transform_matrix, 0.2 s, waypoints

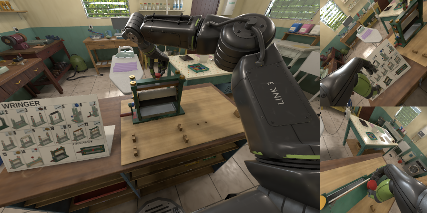R 597 -144 287, 0 0 -100, 54 -84 0, 27, tips 14 27 124, 23 68 125, 6 68 125, -9 40 58, -21 40 52. L 352 332 339, 0 0 -100, -97 26 0, 40, tips 14 -20 124, 24 -74 126, 7 -75 125, -10 -40 66, -22 -40 59. Base. Head -16 42. Camera 102 -21 527, 71 -20 -67, -27 -96 0
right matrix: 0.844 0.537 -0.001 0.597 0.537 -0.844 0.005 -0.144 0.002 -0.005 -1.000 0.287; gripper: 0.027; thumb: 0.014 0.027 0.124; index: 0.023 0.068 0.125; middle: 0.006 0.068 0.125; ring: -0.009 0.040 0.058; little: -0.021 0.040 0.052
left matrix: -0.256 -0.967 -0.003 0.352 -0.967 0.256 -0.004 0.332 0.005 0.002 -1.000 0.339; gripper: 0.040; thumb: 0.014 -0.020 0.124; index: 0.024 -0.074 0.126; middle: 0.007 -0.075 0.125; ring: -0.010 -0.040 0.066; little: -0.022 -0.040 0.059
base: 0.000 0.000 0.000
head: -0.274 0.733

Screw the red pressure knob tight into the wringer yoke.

right matrix: 0.972 0.233 -0.004 0.598 0.233 -0.972 -0.004 -0.142 -0.005 0.003 -1.000 0.284; gripper: 0.012; thumb: 0.015 0.031 0.123; index: 0.023 0.066 0.124; middle: 0.006 0.066 0.124; ring: -0.009 0.041 0.057
left matrix: -0.256 -0.967 -0.003 0.353 -0.967 0.256 -0.003 0.332 0.004 0.002 -1.000 0.339; thumb: 0.015 -0.019 0.124; ring: -0.010 -0.040 0.065; little: -0.021 -0.040 0.059
